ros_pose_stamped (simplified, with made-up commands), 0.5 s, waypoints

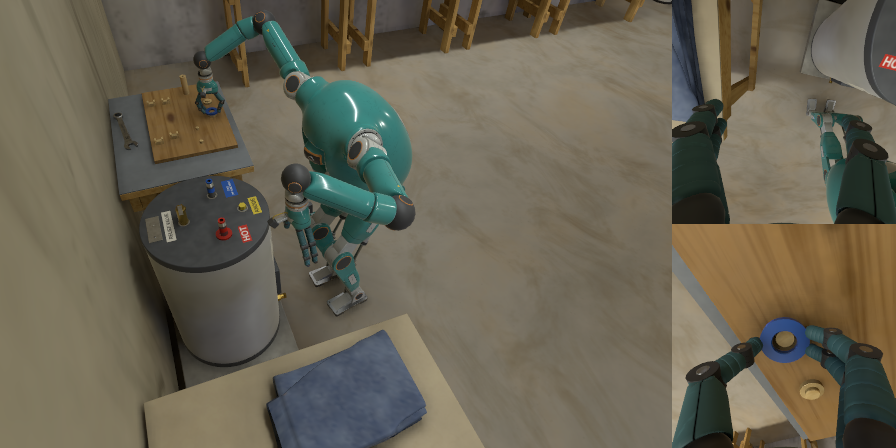R 342 -616 828, 0 -1 -100, 87 -49 1, 46, tips 0 -32 145, 12 31 146, -12 31 146. L 423 428 1027, -1 -1 -100, 1 -100 1, 126, tips 0 75 145, 12 -74 147, -12 -74 147. Base. Camera 780 1202 2001, -36 -58 -73, -87 50 3
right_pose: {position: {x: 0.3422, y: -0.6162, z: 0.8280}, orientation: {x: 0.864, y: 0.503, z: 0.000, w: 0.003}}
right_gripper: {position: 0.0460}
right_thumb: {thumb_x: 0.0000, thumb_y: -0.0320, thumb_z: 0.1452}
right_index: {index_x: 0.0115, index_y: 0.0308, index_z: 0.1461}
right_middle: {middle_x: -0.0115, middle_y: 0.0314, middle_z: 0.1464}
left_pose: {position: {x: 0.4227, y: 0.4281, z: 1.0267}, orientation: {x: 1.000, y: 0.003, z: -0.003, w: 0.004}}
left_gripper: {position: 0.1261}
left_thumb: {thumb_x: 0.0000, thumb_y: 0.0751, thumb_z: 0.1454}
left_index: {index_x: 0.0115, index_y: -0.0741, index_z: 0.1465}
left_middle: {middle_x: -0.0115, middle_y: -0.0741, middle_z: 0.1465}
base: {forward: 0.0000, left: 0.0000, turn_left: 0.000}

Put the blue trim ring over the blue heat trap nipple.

right_pose: {position: {x: 0.3548, y: -0.5799, z: 0.8907}, orientation: {x: 0.788, y: 0.616, z: 0.002, w: 0.005}}
right_gripper: {position: 0.0312}
right_thumb: {thumb_x: 0.0000, thumb_y: -0.0196, thumb_z: 0.1422}
right_index: {index_x: 0.0115, index_y: 0.0202, index_z: 0.1442}
right_middle: {middle_x: -0.0115, middle_y: 0.0215, middle_z: 0.1446}
left_pose: {position: {x: 0.4225, y: 0.4281, z: 1.0265}, orientation: {x: 1.000, y: 0.003, z: -0.003, w: 0.004}}
